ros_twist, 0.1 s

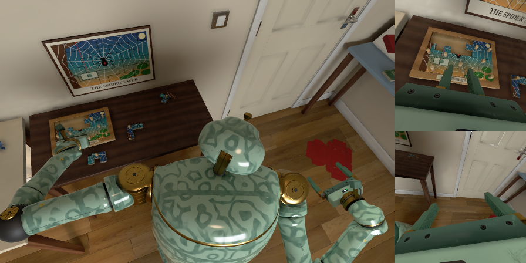R 179 -445 250, 89 17 -43, 36 -85 40, 110. L 388 569 93, 70 23 -68, 31 -95 -1, 32. Base. Camera -129 121 1035, 51 -9 -85, -1 -100 9

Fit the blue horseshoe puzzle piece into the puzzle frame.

right_twist: {linear: {x: 0.000, y: 0.000, z: 0.000}, angular: {x: 0.00, y: 0.00, z: 0.00}}
right_gripper: {position: 0.110}
left_twist: {linear: {x: -0.124, y: -0.169, z: -0.040}, angular: {x: -0.01, y: -0.05, z: 0.01}}
left_gripper: {position: 0.032}
cmd_vel: {linear: {x: 0.000, y: 0.000}, angular: {z: 0.00}}
